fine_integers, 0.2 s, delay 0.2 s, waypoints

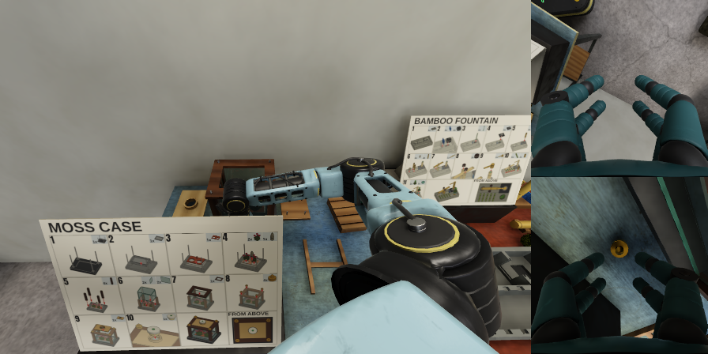R 418 -197 51, 0 0 -100, 29 -96 0, 35, tips 18 -25 131, 19 26 131, -19 26 131, -19 -26 131. L 444 393 252, 1 0 -100, 10 100 0, 36, tips 19 26 131, 19 -26 131, -19 -26 131, -19 26 131. Base. Head -39 44. Camera 117 -50 653, 56 -45 -70, -62 -78 0
41843,-19693,5129,31034,4663,39,3534,1845,-2548,13109,1857,2606,13099,-1857,2557,13107,-1857,-2608,13110,44361,39348,25204,1529,31324,-21,3560,1876,2562,13118,1857,-2618,13099,-1857,-2608,13133,-1857,2566,13095,0,0,0,-6746,7691

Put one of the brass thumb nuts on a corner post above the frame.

41779,-19669,1678,31032,4662,93,3566,1845,-2536,13099,1857,2566,13121,-1857,2595,13114,-1857,-2645,13117,44351,39327,25215,1529,31324,-18,3555,1878,2560,13106,1857,-2576,13092,-1857,-2589,13115,-1857,2527,13092,-9,35,6,-6740,7691
